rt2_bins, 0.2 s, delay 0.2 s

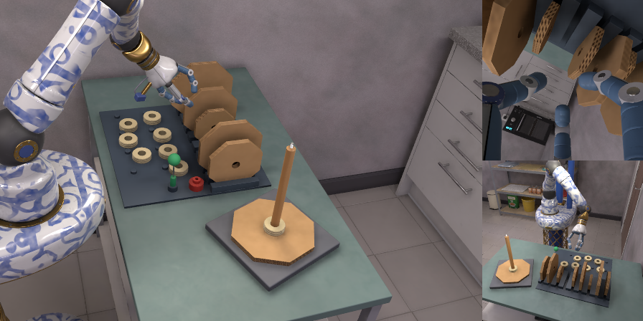R 522 295 208, 65 -11 -75, 15 99 -2, 39, tips 0 -28 147, 24 14 147, -24 14 147. Base. Camera 43 -947 1091, 37 68 -63, 91 -39 11

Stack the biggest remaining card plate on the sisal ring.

0 132 165 127 130 125 132 183 128 128 128 128 128 128 128 128 128 128 128 128
